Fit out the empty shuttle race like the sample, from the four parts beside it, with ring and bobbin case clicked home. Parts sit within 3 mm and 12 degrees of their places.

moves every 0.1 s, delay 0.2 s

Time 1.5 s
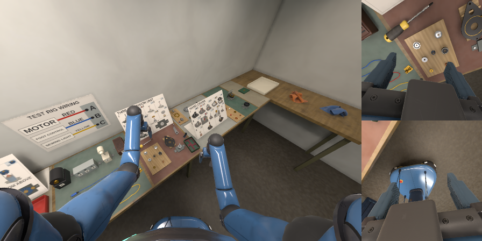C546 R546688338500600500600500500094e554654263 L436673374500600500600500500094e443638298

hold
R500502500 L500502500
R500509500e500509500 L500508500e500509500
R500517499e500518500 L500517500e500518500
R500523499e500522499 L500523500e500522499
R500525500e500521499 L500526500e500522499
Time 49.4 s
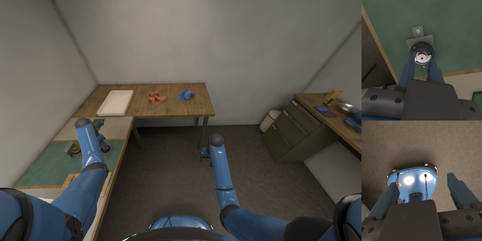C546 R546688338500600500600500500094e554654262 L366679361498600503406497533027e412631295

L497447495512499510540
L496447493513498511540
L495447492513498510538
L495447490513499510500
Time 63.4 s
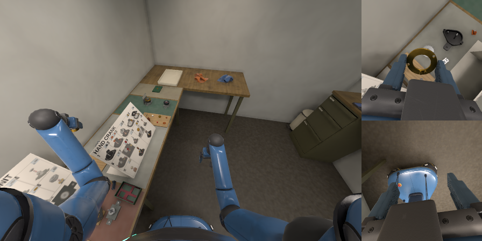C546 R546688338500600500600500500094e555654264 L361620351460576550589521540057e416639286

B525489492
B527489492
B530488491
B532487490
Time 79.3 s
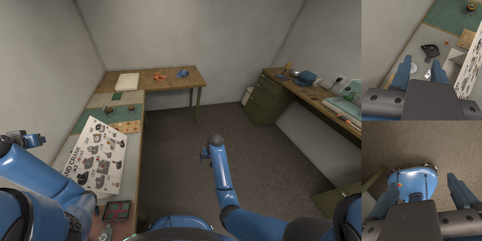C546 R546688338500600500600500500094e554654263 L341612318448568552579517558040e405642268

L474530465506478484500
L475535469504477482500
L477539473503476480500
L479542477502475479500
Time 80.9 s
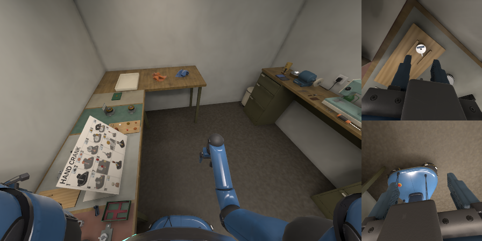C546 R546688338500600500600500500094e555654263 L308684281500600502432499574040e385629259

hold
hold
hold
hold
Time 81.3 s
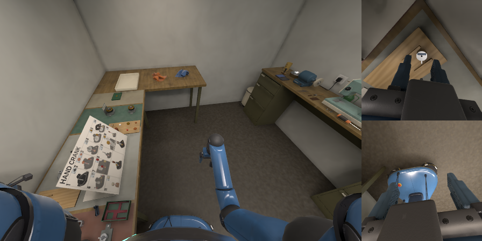C546 R546688338500600500600500500094e554654263 L308686280500600500427500568040e385628260

L499500501
hold
L500500501
hold
hold
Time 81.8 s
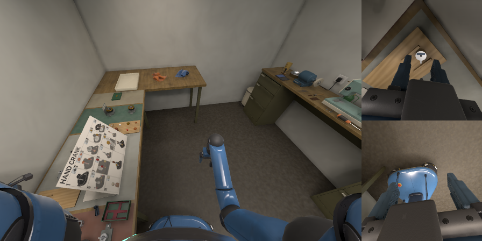C546 R546688338500600500600500500094e554654263 L307687281500600500427500568040e385628260

hold
L501506500500501500500
L501513500500502500500
L501516500500502499500
L501515500500502500500
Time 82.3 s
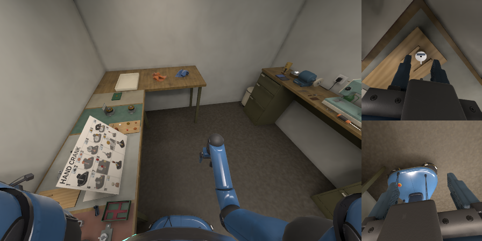C546 R546688338500600500600500500094e554654263 L308690281500600500428500569040e385628260

L501513499500502500500
L501510499
L499505500
L500503500
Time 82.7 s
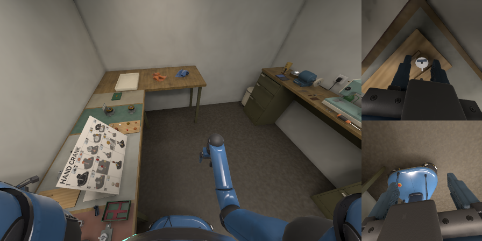C546 R546688338500600500600500500094e554654263 L308696281501600500430501571040e384628260

hold
hold
L500500500500500500460
hold
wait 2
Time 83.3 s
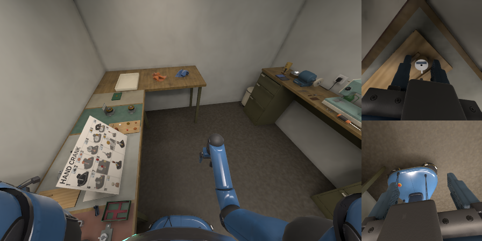C546 R546688338500600500600500500094e554654263 L308696281500600500430501571040e384627260

hold
hold
hold
hold
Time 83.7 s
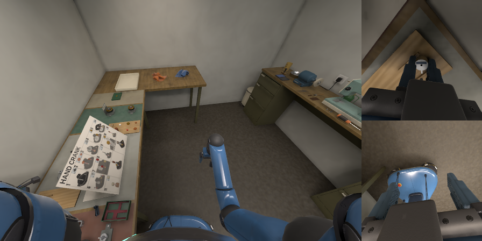C546 R546688338500600500600500500094e554654263 L308696281500600500430501571024e384627260

L501488500
L501475500500501501500
L504462503502508502500
L508454506503517504500
L513452509504527508500
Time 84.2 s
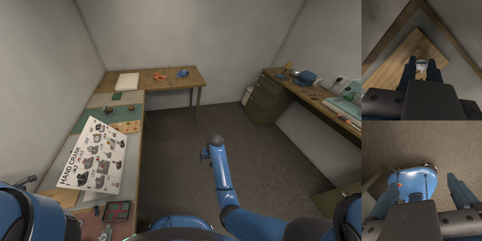C546 R546688338500600500600500500094e555654263 L309686281498600501433498575024e387630260

L517452512505533510500
L521454515504536512500
L524457517502536514500
L525458519501535518500
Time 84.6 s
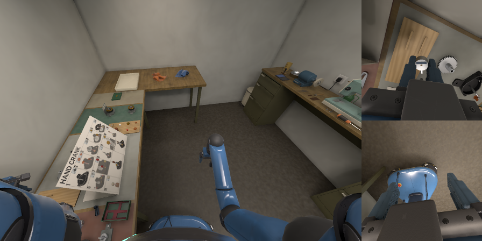C546 R546688338500600500600500500094e554654263 L316665286485598511476486596024e395637259

L525458520501535521500
L525458521500535522500
L526459522498534522500
L526460524495533522500
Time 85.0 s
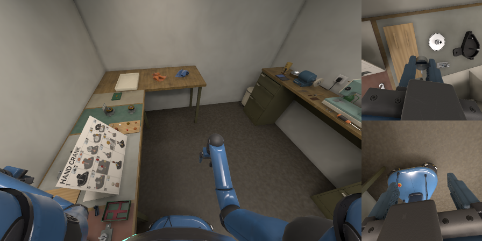C546 R546688338500600500600500500094e554654263 L327646295465590525532487594024e405644259

L524461528494531522500
L523464532492530521500
L523466535490529521500
L521471537489528520500
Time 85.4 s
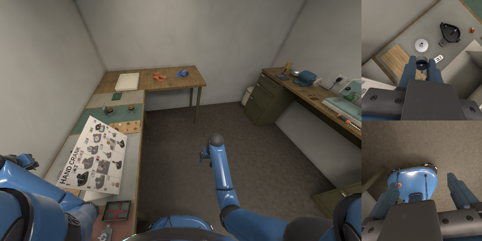C546 R546688338500600500600500500094e554654263 L338629307451579537573514567024e410645263

L517476538488527518500
L512484532488522515500
L507491523490516511500
L503496512495508506500
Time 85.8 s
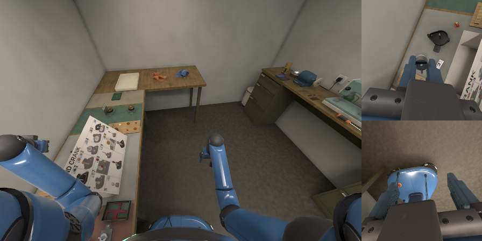C546 R546688338500600500600500500094e554654263 L345618323446573543584545529024e411643272

hold
hold
hold
hold
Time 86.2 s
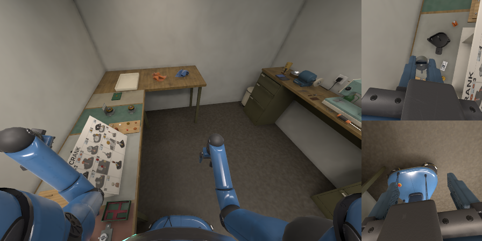C546 R546688338500600500600500500094e554654263 L346617326446572544584551521024e411643274

hold
B501500500
B503499500
B506498501
B508498502
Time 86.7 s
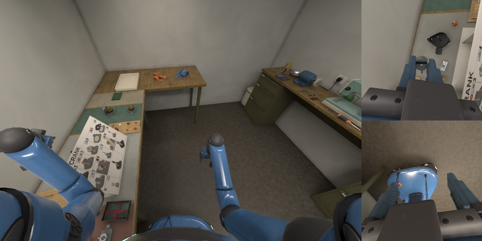C546 R546688338500600500600500500094e555654263 L346617326446572544584550521024e411643274

L501500502 B511497502
B514496502
B516495502
B518495503
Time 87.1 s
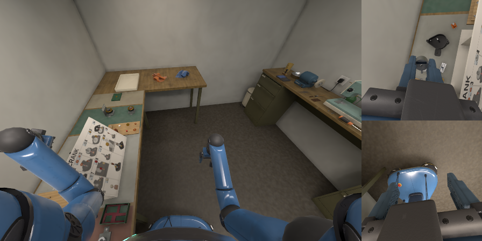C546 R546688338500600500600500500094e555654263 L346618327446572544584550521024e411643274

B521494503
B524493503
B525493504
B527492505
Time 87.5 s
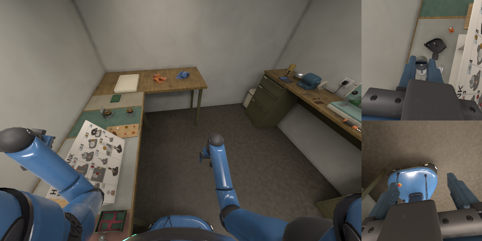C546 R546688338500600500600500500094e555654263 L346618327446572544584550521024e411643274

B529492505
B531491504
B533491505
B535490505
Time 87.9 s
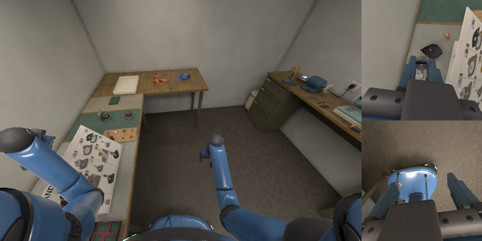C546 R546688338500600500600500500094e554654263 L346618327446572544584550521024e411643274

B536490506
B537489506
B538489506
B538489506
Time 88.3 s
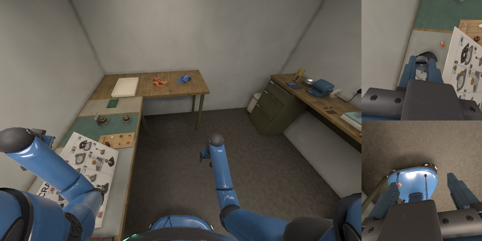C546 R546688338500600500600500500094e554654263 L346618326446572544584550521024e411643273

B539489506
B539489506
B540489506
B540489506
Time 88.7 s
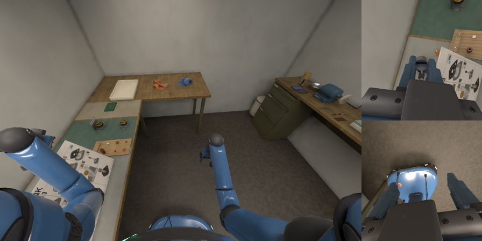C546 R546688338500600500600500500094e554654263 L346617327446572544584550521024e411643274

B540489506
B539489506
B539489506
B539489506
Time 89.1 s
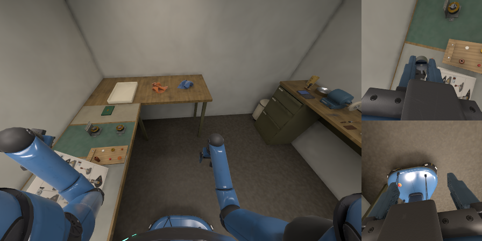C546 R546688338500600500600500500094e554654262 L346618326446572544584550521024e411643273

B538489506
B536489506
B535490505
L500499499 B534491505
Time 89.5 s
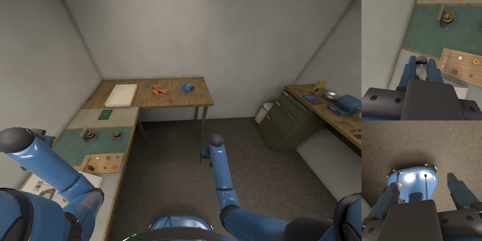C546 R546688338500600500600500500094e554654262 L346618326446572544584550521024e411643273

B532491505
B530491505
B528492504
B527493504
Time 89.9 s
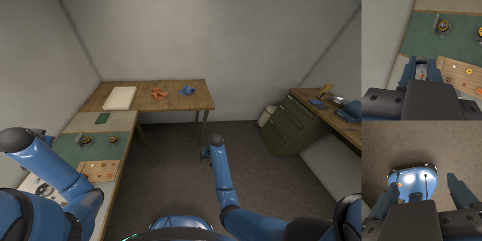C546 R546688338500600500600500500094e554654262 L346618326446572544584550521024e411643273

B525493504
B523493504
B520494503
B517495503
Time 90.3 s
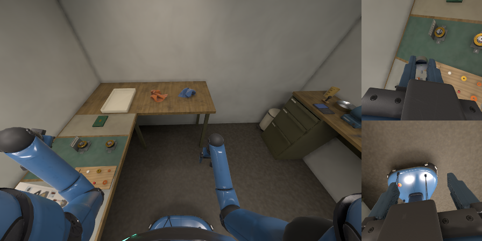C546 R546688338500600500600500500094e554654262 L346618326446572544584550521024e411643273

B514496502
B512497502
B510497501
B507498501
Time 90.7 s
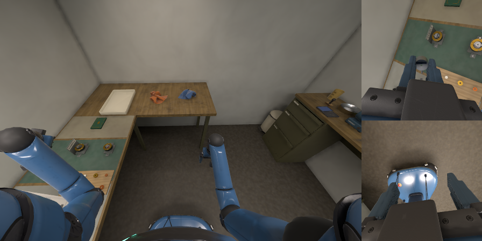C546 R546688338500600500600500500094e554654262 L346617326446572544584551521024e411643273

B504499501
hold
hold
hold
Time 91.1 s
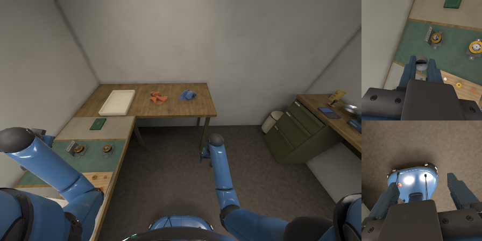C547 R546688338500600500600500500094e554654262 L346617326446572544584551521024e411643273

L503507503494506501500
L506516510487513502500
L509525516482519503500
L512531519478524504500
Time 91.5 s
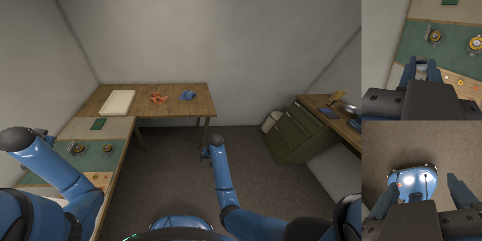C546 R546688338500600500600500500094e554654263 L347621329449575542584553508024e412643275

L513535520478527503500
L513536521479528502500
L514536521479529501500
L514535521480530500500
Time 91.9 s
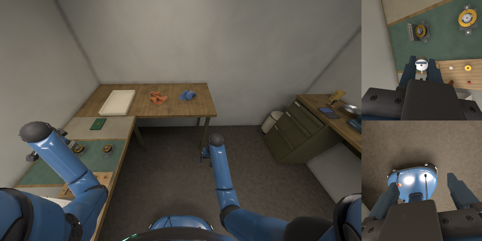C546 R546688338500600500600500500094e554654263 L353636337460586533575551458024e415643278

L514535521481531498500
L514536521482531497500
L514535521483532495500
L515535520483532493500
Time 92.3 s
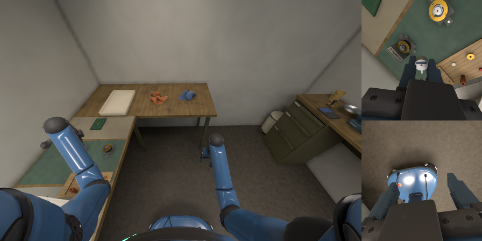C546 R546688338500600500600500500094e554654263 L359653347476595520545530416024e415640283

L515534520485533492500
L514534520488532492500
L512533519492527493500
L511530517495520495500
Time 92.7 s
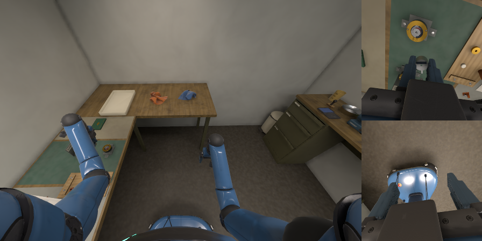C546 R546688338500600500600500500094e554654263 L365668356494600505499505400024e413634292

L507523511498510497500
L504516505500503499500
L501508502
L500502500
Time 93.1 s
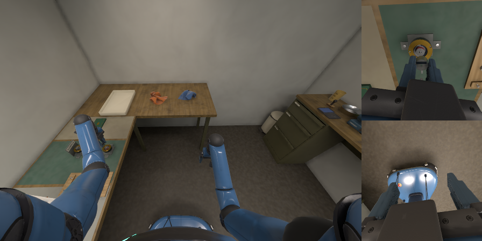C546 R546688338500600500600500500094e554654262 L368679362500600500480500402024e413630296

hold
hold
L501508500
L502516501
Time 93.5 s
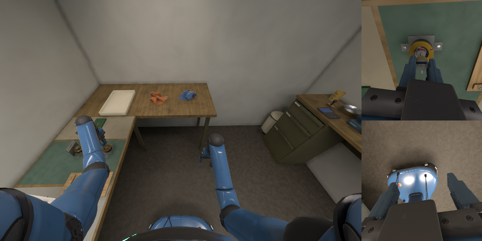C546 R546688338500600500600500500094e554654263 L368680362500600501480501402024e413631296

L501514501
L500508500
L500505499
L500505499
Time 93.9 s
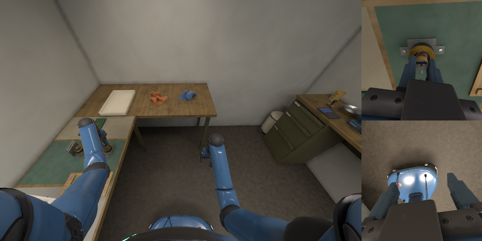C546 R546688338500600500600500500094e554654262 L369686362500600501481501402024e413631295

L500504500
L500504500
L500503500
L500503500
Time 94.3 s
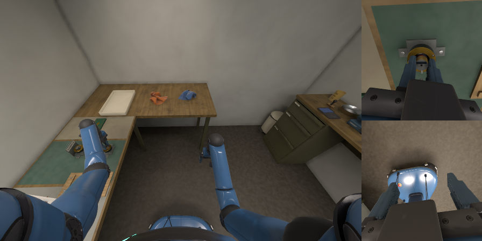C546 R546688338500600500600500500094e554654263 L369688362500600501481501402024e413631295

L500503500
L500503500
hold
L500501500
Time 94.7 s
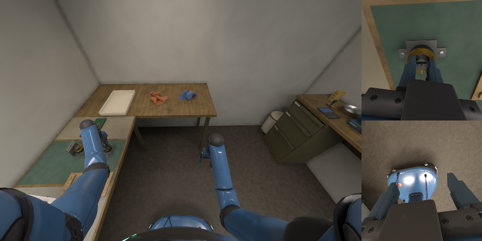C546 R546688338500600500600500500094e554654263 L369689362500600501481501402024e413631296

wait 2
L500504500
L500507500
L500509499499500500500
L500511499
L500512499
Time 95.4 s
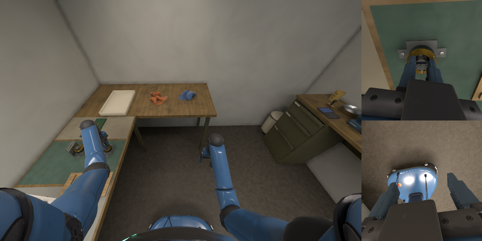C546 R546688338499600500600501500094e554655263 L368689363500600501481501402024e413631297

L500511499
L500507499
L500503499
L500500499
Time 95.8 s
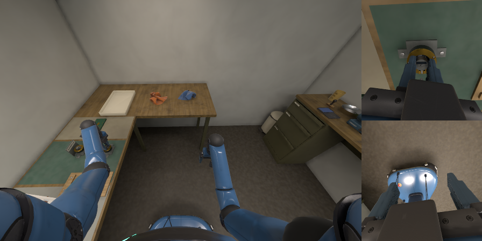C546 R546688338499600500600501500094e554655263 L368689363499600501481500402024e413631297

L500498499
hold
hold
hold
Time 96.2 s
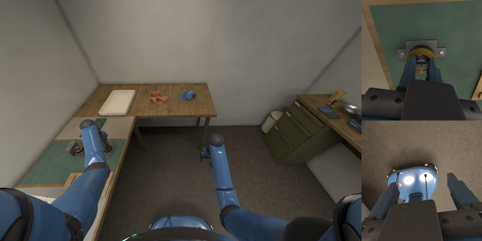C546 R546688338500600500600500500094e554654262 L369689362500600500481500402024e413631295

hold
hold
L500501501
L500503500
L501506500
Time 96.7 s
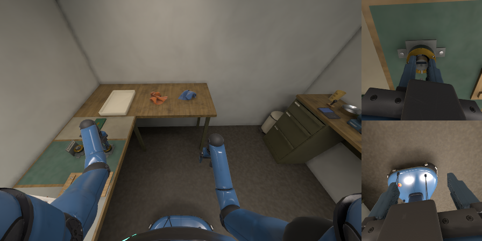C546 R546688338500600500600500500094e554654263 L369689362500600500481500402024e413631296

L501509499
L500512499
L500514499
L500515499
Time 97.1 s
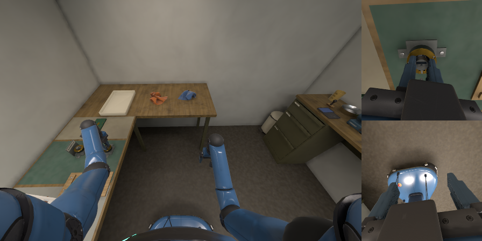C546 R546688339499600500600501500094e554655264 L368689363499600501481501402024e412630297

hold
hold
L501513499
hold
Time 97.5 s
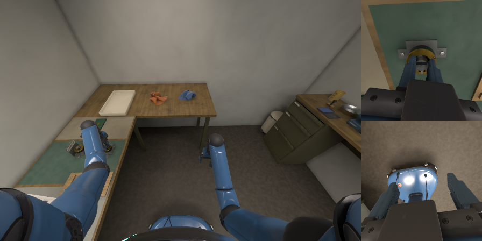C546 R546688339499600500600501500094e554655263 L368690363499600501481500402024e412630297

hold
L501507499
L501501499499500499510
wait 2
L501500499
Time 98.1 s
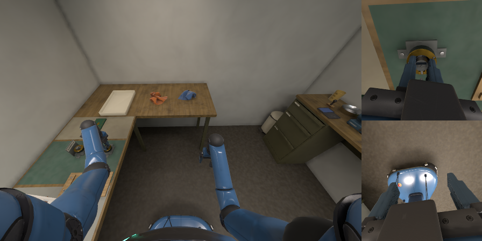C546 R546688338500600500600500500094e554654263 L369690362500600500481500402024e413631296

hold
hold
hold
L499494500
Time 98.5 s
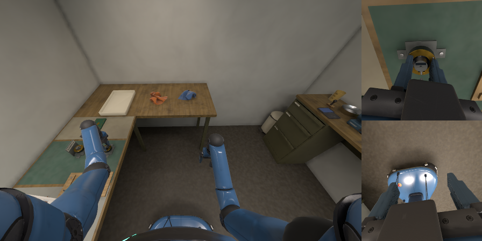C546 R546688338500600500600500500094e554654263 L369690362500600500481500402034e413631296

L500489500500500500479
L500492500
hold
hold
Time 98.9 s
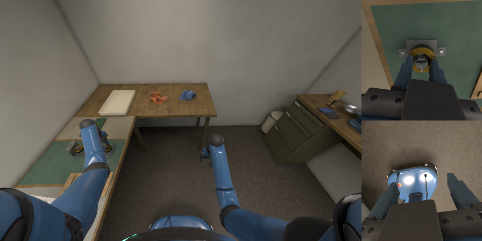C546 R546688338500600500600500500094e554654263 L369687362500600500481500402034e413631296

L500500500
hold
hold
L500501499
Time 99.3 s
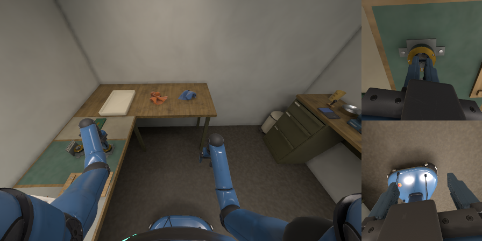C546 R546688338500600500600500500094e554654262 L369687362500600500481500402013e413631296

L500504499
L500507500
L500510500
L500514500
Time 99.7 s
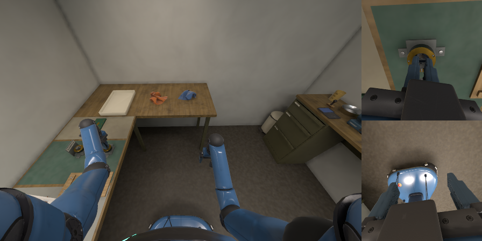C546 R546688338500600500600500500094e554654263 L369688362500600500481500402013e413631296

L500516500
L500517500
L500515500
L500510500
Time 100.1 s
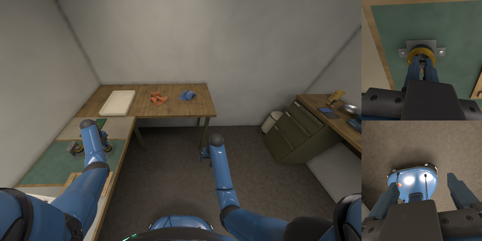C546 R546688339499600500600501500094e553655264 L368688364499600501481501402013e412630298

L500505500
L500500500
L500497500500500500520
hold
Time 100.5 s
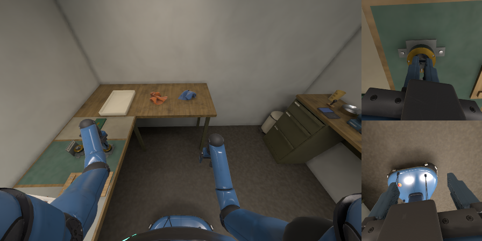C546 R546688338500600500600500500094e554654263 L369688362500600500481500402013e413631296

hold
hold
L500499500
hold
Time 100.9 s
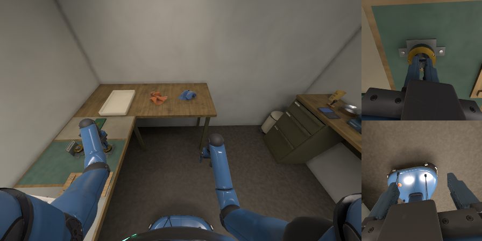C546 R546688338500600500600500500094e554654263 L369687362500600500481500402027e413631296

L500500500
L500504500
L500507500
L500505500
